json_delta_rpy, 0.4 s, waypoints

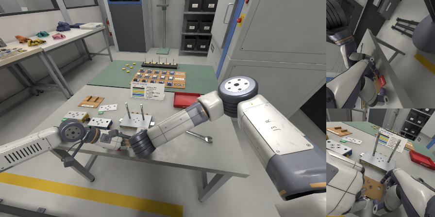R 458 107 9, 6 31 -95, 98 -19 0, 34, tips 16 13 117, 16 78 119, 6 45 62, -10 43 56, -22 42 51. L 439 191 0, 34 -6 -94, 18 98 0, 25, tips 16 -19 106, 16 -74 108, 6 -44 73, -10 -40 65, -22 -40 58. Base. Head -2 43. Camera 131 -4 532, 73 -3 -68, -4 -100 0

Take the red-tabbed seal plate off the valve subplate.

{"right": {"position": {"x": -1.0, "y": 0.1, "z": 2.3}, "rotation": {"roll": -0.1, "pitch": 0.4, "yaw": 0.1}, "grip": 0.40, "thumb": {"thumb_x": -2.0, "thumb_y": -2.7, "thumb_z": 2.2}, "index": {"index_x": 0.0, "index_y": 4.2, "index_z": 2.1}, "middle": {"middle_x": 0.0, "middle_y": 0.0, "middle_z": -0.1}, "ring": {"ring_x": -0.1, "ring_y": 0.2, "ring_z": -0.3}, "little": {"little_x": 0.3, "little_y": 0.0, "little_z": 0.0}}, "left": {"position": {"x": 0.8, "y": 0.4, "z": 5.9}, "rotation": {"roll": 0.0, "pitch": 0.1, "yaw": 0.0}, "grip": 0.27, "thumb": {"thumb_x": -0.1, "thumb_y": 0.1, "thumb_z": -0.1}, "index": {"index_x": 0.0, "index_y": -1.8, "index_z": -1.0}, "middle": {"middle_x": 0.0, "middle_y": 0.1, "middle_z": 0.6}, "ring": {"ring_x": 0.0, "ring_y": -0.1, "ring_z": 0.7}, "little": {"little_x": 0.2, "little_y": 0.4, "little_z": 1.2}}, "base": {"forward": 0.0, "left": 0.1, "turn_left": 0.0}}
